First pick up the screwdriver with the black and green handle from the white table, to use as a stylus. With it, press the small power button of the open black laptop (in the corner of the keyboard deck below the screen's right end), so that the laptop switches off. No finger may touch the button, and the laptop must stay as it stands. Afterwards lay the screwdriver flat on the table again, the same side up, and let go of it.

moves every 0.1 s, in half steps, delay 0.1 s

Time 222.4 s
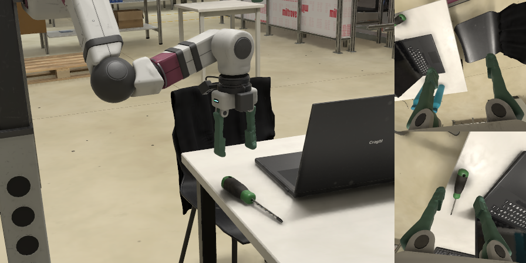C518 R515600521500600500586500550062e456555503 L530530615500600500464500593100e475490636

done
